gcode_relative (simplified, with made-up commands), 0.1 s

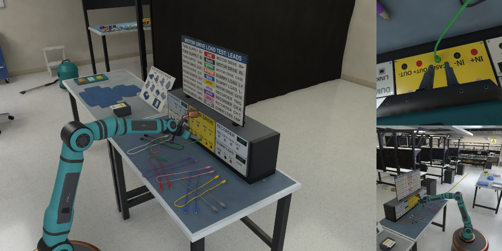R 994 20 103, 82 -9 -57, 11 99 0, 26. Camera -125 -1305 1070, 56 69 -46, 77 -64 -2

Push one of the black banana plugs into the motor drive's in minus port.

G91 G1 X-6.0 Y11.5 Z1.1 A0.1 B0.6 C3.5 S25.9
